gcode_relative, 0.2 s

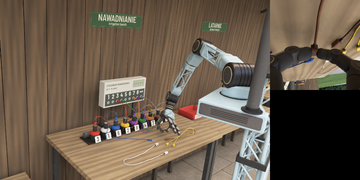R 578 -251 39, -8 51 -85, -98 10 16, 7, tips 0 -18 158, 30 126 155, 0 13 160, -30 126 155. Camera -219 1374 868, 53 -80 -28, -82 -57 8

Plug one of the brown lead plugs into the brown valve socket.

G91 G1 X-0.2 Y-0.8 Z21.7 A-0.4 B0.2 C0.5 S0.0
